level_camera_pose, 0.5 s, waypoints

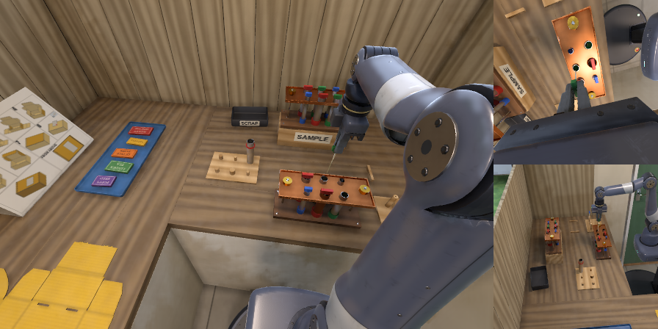R 257 414 437, 0 100 -1, -14 -1 -99, 9. Base. Camera 702, 0 74 67, 100 0 0
R564604359500600499486499401009 B500500500

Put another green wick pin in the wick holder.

R609604355500600500486500401007
